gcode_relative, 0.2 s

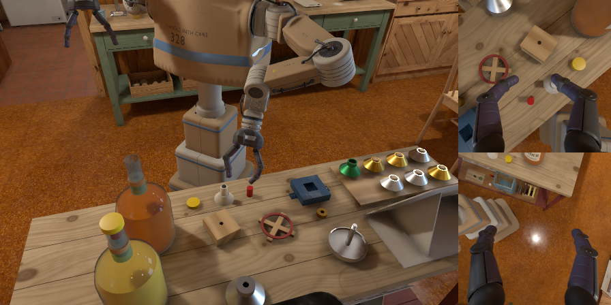R 303 -261 1184, 32 29 -90, 83 -54 12, 126, tips 0 -74 146, 0 74 147. L 367 318 891, 53 6 -85, 11 -99 0, 55, tips 0 36 146, 0 -35 146. Base. Camera 1010 607 1549, -69 -36 -63, -46 89 1

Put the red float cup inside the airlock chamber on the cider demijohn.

T2 G91 G1 X-40.4 Y4.2 Z-21.0 A-0.2 B0.4 C1.5 S55.3
